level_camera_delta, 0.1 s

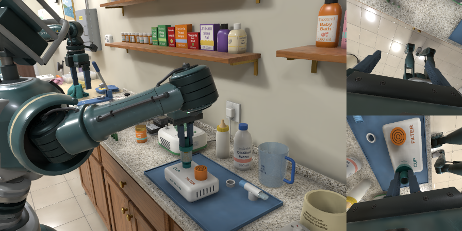R 18 391 878, -1 100 -1, -85 -1 -53, 20. L -379 231 1134, 0 100 0, 65 0 -76, 110. Base. Camera 547, -2 32 95, 100 6 0

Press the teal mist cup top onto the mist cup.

R500513500500500500494 L500500500 B500500500
